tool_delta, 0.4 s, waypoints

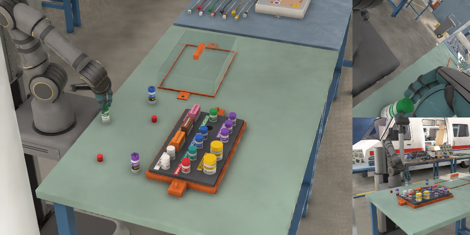R -239 1062 1565, 0 100 0, 18 0 98, 27, tips 13 20 105, 18 59 105, 3 59 105. Camera 1120, 0 58 82, 100 1 0

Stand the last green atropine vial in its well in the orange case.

R501500503500500500477t500508500i500491500m500492500
